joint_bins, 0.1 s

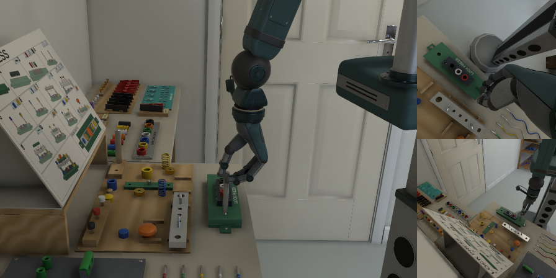R joints -88 44 115 20 -167, 94 451 111, 15 58 -80, -20 -77 -60, 7, tips 15 34 124, 24 59 126, 6 51 124. Torso joints 771. Base. Camera -768 759 558, 89 -27 -37, -28 -96 3

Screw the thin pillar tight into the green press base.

126 129 125 130 158 0 128 128 128 128 128 128 128 129 128 128 128 128 128
